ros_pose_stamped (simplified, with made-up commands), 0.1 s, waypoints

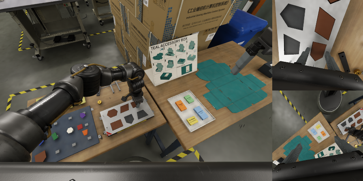R 383 -363 484, 0 0 -100, 0 100 0, 110. L 530 2 31, 0 0 -100, 91 42 0, 52. Base. Head 0 54. Camera 123 0 742, 58 0 -81, 0 -100 0
right_pose: {position: {x: 0.3835, y: -0.3626, z: 0.4842}, orientation: {x: 0.000, y: -1.000, z: 0.000, w: 0.000}}
right_gripper: {position: 0.1100}
left_pose: {position: {x: 0.5296, y: 0.0016, z: 0.0313}, orientation: {x: -0.539, y: -0.842, z: 0.000, w: 0.001}}
left_gripper: {position: 0.0524}
base: {forward: 0.0000, left: 0.0000, turn_left: 0.000}
head: {pan: -0.001, tilt: 0.949}

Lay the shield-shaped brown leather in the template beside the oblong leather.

right_pose: {position: {x: 0.3832, y: -0.3623, z: 0.4844}, orientation: {x: 0.000, y: -1.000, z: 0.000, w: 0.000}}
left_pose: {position: {x: 0.5197, y: 0.0184, z: 0.0491}, orientation: {x: -0.543, y: -0.840, z: 0.000, w: 0.000}}
base: {forward: 0.0005, left: 0.0000, turn_left: 0.001}
head: {pan: -0.006, tilt: 0.947}
